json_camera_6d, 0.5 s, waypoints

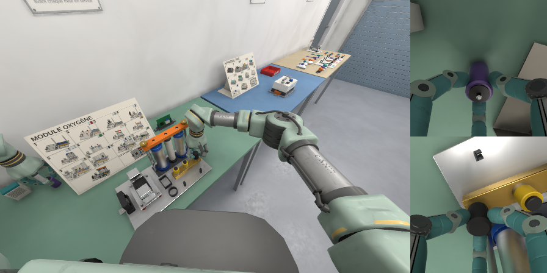R -47 84 684, -7 67 74, -99 -16 5, 26, tips 0 -20 145, 18 10 146, -18 12 147. L -702 195 613, 0 70 72, 4 -72 70, 26, tips 0 21 146, 18 -11 146, -19 -10 146. Base. Camera 1490, 0 -70 -72
{"right": {"position": [-0.047, 0.084, 0.684], "rotation": [-0.148, 0.730, -0.667, -0.987, -0.157, 0.048], "gripper": 0.026, "thumb": [0.000, -0.020, 0.145], "index": [0.018, 0.010, 0.146], "middle": [-0.018, 0.012, 0.147]}, "left": {"position": [-0.702, 0.195, 0.613], "rotation": [-0.999, -0.027, 0.022, 0.035, -0.717, 0.697], "gripper": 0.026, "thumb": [0.000, 0.021, 0.146], "index": [0.018, -0.011, 0.146], "middle": [-0.019, -0.010, 0.146]}, "base": [0.000, 0.000, 0.000]}

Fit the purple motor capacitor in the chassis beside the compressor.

{"right": {"position": [-0.047, 0.084, 0.684], "rotation": [-0.394, 0.666, -0.634, -0.916, -0.344, 0.208], "gripper": 0.037, "thumb": [0.000, -0.026, 0.146], "index": [0.023, 0.013, 0.146], "middle": [-0.023, 0.014, 0.147]}, "left": {"position": [-0.702, 0.195, 0.613], "rotation": [-0.999, -0.028, 0.022, 0.035, -0.717, 0.696], "gripper": 0.012, "thumb": [0.001, 0.010, 0.141], "index": [0.004, 0.000, 0.139], "middle": [-0.008, -0.005, 0.141]}, "base": [0.000, 0.000, 0.000]}
